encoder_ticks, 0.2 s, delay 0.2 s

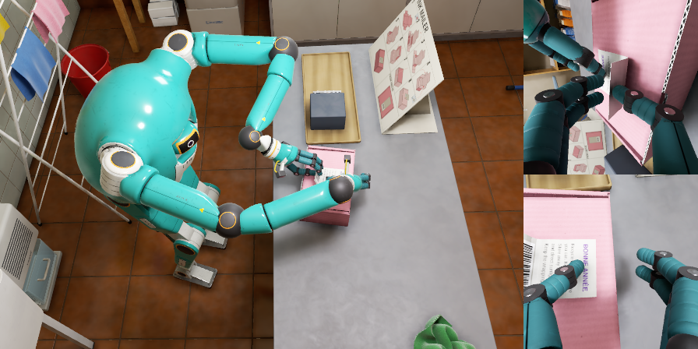R joints 94 31 -47 50 98 -73 23, 661 13 102, 6 65 -76, 99 7 15, 62, tips 0 -41 145, 12 38 147, -12 38 147. L joints 109 37 -88 115 35 -94 110, 554 7 117, 82 6 -57, -57 -4 -82, 9, tips 0 11 143, 12 -16 146, -12 -16 146. Torso joints 424. Base. Camera 707 -810 1386, -21 51 -84, 96 27 -7
3115,2402,1518,2617,3157,1216,2311,62,0,-41,145,12,38,147,-12,38,147,3293,2468,1048,3353,2441,973,3299,9,0,11,143,12,-16,146,-12,-16,146,424,0,0,2048

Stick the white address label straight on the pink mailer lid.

3108,2400,1513,2617,3144,1234,2302,47,0,-33,146,12,38,147,-12,39,147,3292,2472,1058,3336,2470,990,3277,21,0,23,147,12,-16,146,-12,-16,146,423,0,0,2048
